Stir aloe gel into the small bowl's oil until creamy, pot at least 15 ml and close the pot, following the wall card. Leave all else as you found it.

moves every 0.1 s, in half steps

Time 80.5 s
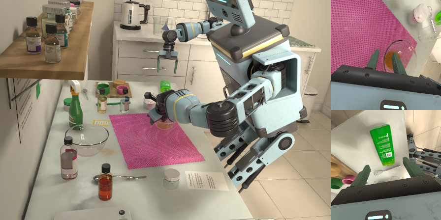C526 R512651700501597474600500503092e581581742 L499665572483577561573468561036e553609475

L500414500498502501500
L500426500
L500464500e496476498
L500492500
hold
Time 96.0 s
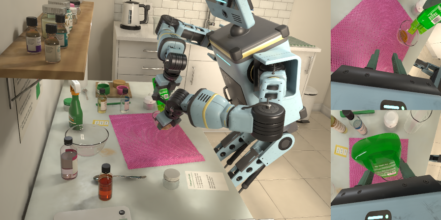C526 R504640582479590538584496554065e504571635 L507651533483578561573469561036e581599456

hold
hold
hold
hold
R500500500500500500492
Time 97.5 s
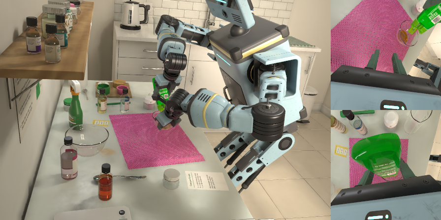C526 R504640582479590538584496554064e504571635 L507651533483578561573469561036e581599456

hold
hold
hold
hold
hold
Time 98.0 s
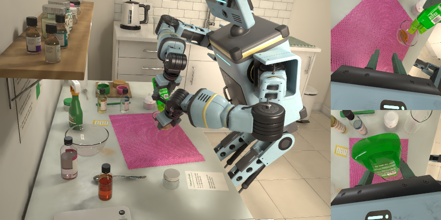C526 R504640582479590538584496554064e504571635 L507651533483578561573469561036e581599456

hold
hold
R500500500500500500508
hold
hold
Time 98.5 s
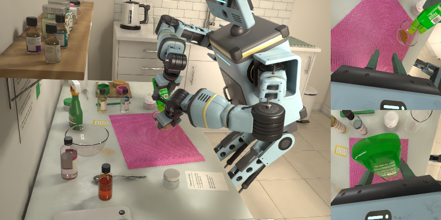C526 R504640582479590538584496554064e504571635 L507651533483578561573469561036e581599456

R500498500
hold
hold
R500498500500500500492
hold
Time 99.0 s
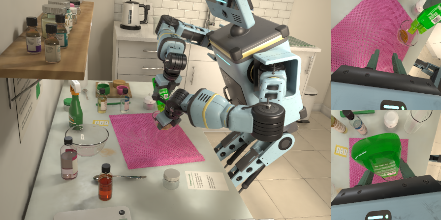C526 R504640582479590538584496554065e504571635 L507651533483578561573469561036e581599456

hold
hold
hold
hold
hold
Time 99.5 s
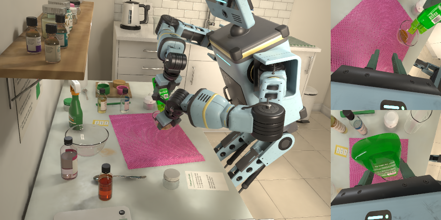C526 R504640582479590538584496554064e504571635 L507651533483578561573469561036e581599456

hold
hold
hold
hold
hold
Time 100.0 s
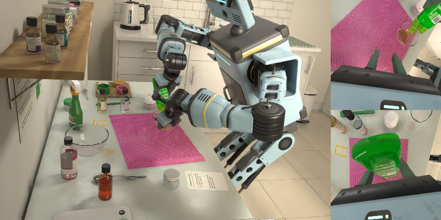C526 R504640582479590538584496554064e504571635 L507651533483578561573469561036e581599456

hold
hold
hold
hold
hold
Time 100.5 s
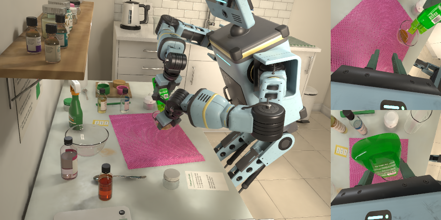C526 R504640582479590538584496554064e504571635 L507651533483578561573469561036e581599456

hold
R500500500500500500508
hold
hold
hold
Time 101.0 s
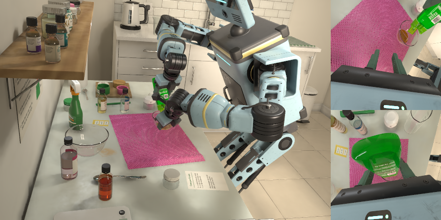C526 R504640582479590538584496554064e504571635 L507651533483578561573469561036e581599456

hold
hold
hold
hold
R501472513497502499500 L477504460491480496506
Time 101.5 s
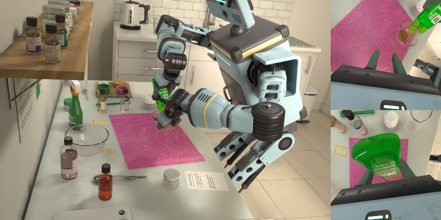C526 R504640582479590538584496554065e504571635 L507651533483578561573469561036e581599456

R504448528493504497500 L452506421482458495512
R506460558486506492500 L445504407481452496500
R510486586482510490500e484494619 L445504407481452496506e497480499
R510498598481512488500e492500633 L444504405478452495500
R509502601481512488500e504504637 L445504407480452494500
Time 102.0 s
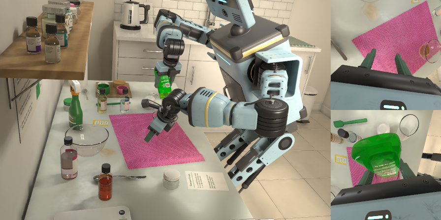C526 R506632599488596526587498549065e501567660 L493652509466587535539480590054e582595456

R510502598479512490500 L450506406482452490500
R510500598477512491500 L452502405483452487504
R510500598479512490500 L452502405483452485500
R510500598479512490500 L451504408485452484500
R509500596479512490500e575526633 L454504409486452485500
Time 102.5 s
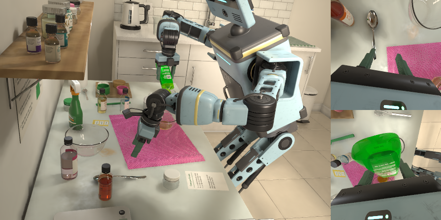C526 R508633626499600507592498539065e511574700 L480653482469595505493492599058e572593460

R510498598479512490500e591528629 L457502414485454488500
R508498599479512492500e605536620 L474500448490472492500
R508498599478512495500e620534606 L492502484
R509500596478512495500
R509498596478512495500 L503502501
